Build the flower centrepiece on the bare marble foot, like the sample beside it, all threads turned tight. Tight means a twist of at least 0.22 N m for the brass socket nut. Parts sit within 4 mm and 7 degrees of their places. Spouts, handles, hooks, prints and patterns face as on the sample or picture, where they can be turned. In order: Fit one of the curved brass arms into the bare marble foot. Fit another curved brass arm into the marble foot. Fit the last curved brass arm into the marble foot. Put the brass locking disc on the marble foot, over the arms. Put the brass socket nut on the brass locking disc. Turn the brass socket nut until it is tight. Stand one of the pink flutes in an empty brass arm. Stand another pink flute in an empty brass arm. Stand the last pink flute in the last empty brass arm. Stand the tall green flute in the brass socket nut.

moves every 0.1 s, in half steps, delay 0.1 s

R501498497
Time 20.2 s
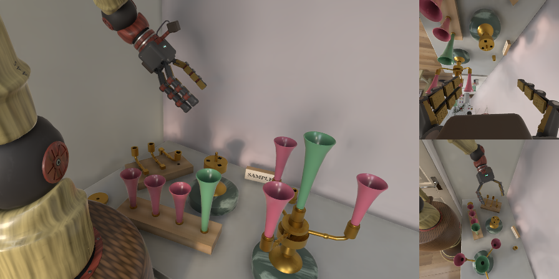C528 R496561425573567490518495598132e440452349

B496498500
B486493500
R499494492 B472485500
B460479500
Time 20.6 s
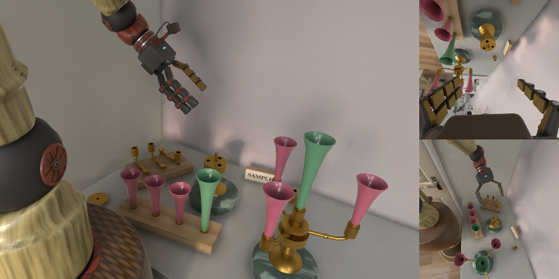C528 R496562420573567489518496598132e439452342

B452475500
B448474500
B449474500
B456477500
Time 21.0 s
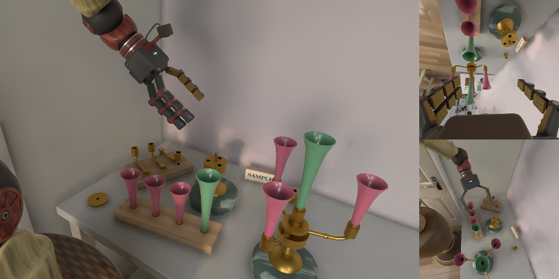C528 R495561397573567490518495598132e438452324

B466482500
B479489500
hold
hold
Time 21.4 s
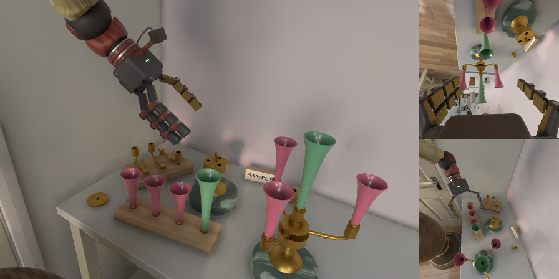C528 R494561383573567490518495598132e438453309

hold
hold
hold
R501494489
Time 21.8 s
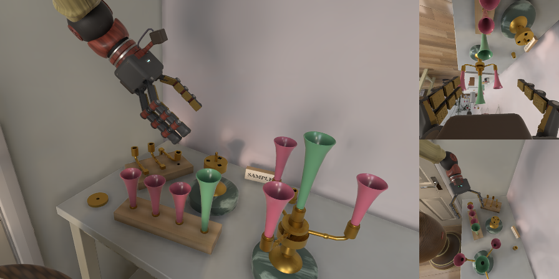C528 R494562385573567490518495598132e438452308

hold
hold
R491498511508504504460
R480496521518508509460
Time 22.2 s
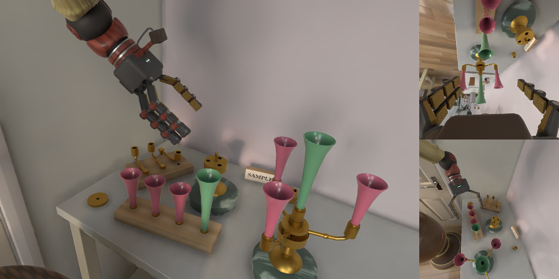C528 R494562386573568490519493598132e438452308

R471494533528512514460
R466494538531514517500
R464496544531514517500
R462498544532514519460
